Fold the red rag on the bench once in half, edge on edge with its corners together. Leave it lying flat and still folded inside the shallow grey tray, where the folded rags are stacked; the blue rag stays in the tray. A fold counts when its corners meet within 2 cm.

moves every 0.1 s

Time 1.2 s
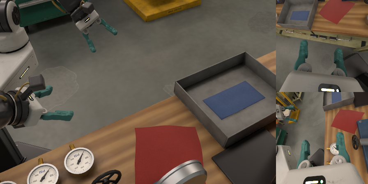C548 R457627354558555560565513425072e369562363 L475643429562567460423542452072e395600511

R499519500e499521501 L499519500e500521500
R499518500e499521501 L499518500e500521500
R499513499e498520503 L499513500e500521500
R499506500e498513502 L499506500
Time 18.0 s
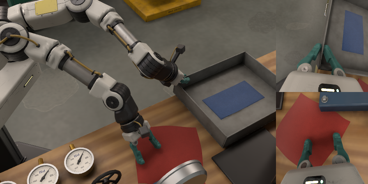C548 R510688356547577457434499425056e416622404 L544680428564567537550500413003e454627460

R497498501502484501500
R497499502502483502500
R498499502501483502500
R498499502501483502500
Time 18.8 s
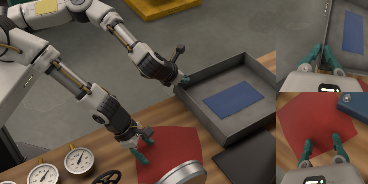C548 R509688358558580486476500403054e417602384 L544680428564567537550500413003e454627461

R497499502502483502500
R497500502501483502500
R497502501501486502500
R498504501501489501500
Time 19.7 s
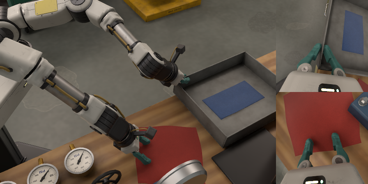C548 R508689359557582501502501400051e417598368 L544680428564567537550500413003e454627461

R499502499500500499500
R499503499
R498503497
R498503495501500501490
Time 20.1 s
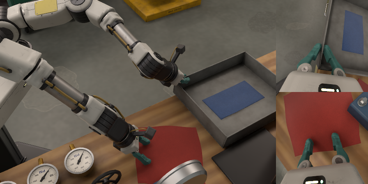C548 R508689359558581501502500400051e417598367 L544680428564567537550500413003e454627460

R499503493
R499503493500500500490
R499503493
R499502494501500501490
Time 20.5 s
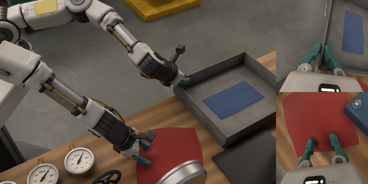C548 R508689356558581501502500400038e417598366 L544680428564567537550500413003e454627460

R499503494501500501490
R499503494500501500490
R498502497500501500490
R498502498501500501490
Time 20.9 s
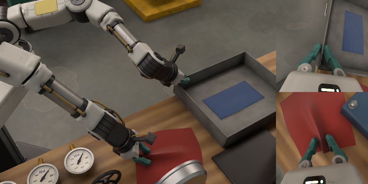C548 R508689355558582501501500400018e417598365 L544681428564567537550500413003e454627460

R499502499501500501490
R499502499500500501491
R499502500500500500494
hold
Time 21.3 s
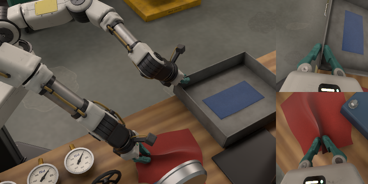C548 R508690354557582501501501400003e418598365 L544680428564567537550500413003e454627460

hold
R499502500
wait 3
R499503500
hold
R499502500500500501500
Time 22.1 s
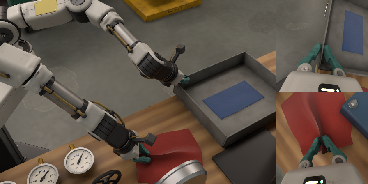C548 R508690354558582501501501400003e418598364 L544680428564567537550500413003e454627460

hold
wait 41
R499500500
R498499501
R497499504
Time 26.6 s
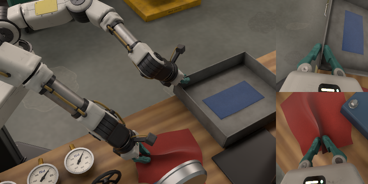C548 R508690355557582501501501400003e418598365 L544680428564567537550500414003e454627461

R496499505
R496499506
R495499506
R495500507
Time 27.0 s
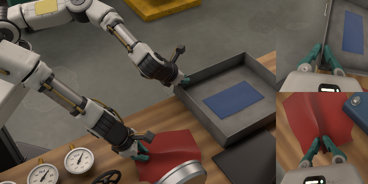C548 R507690356557582501501500400004e417597366 L544680428564567537550500414003e454627461

R495499508
R495499509
R495500510501499500490
R495500510
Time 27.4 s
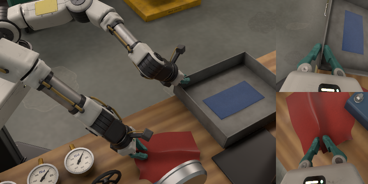C548 R506690358558582501501500400005e416596367 L544680428564567537550500414003e454627461

R494499510
R500499500500500500500
R500500499501500501500
R498499502
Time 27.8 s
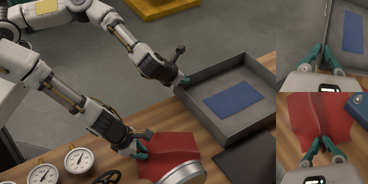C548 R506690357557582501501500400003e416596367 L544680428564567537550500413003e454627461

hold
hold
hold
R498499504
R499499506
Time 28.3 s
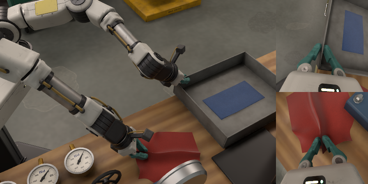C548 R506689357557582501501500400003e416596367 L544681428564567537550500413003e454627461

R499499508
R498499510
R497499511
R497499512
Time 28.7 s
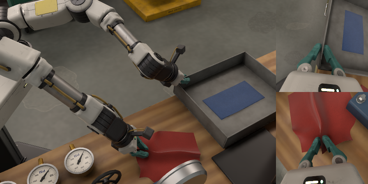C548 R507689359558582500501499400003e416597369 L544680428564567537550500414003e454627461

R497499513
R497499514
R498498501500500500500
R497498500501499500500
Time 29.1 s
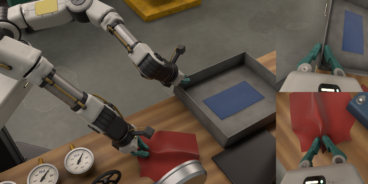C548 R507689359558581499500499400003e416597370 L544681428564567537550500413003e454627461

hold
hold
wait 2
R496499505501499501500
R492499505502497501500
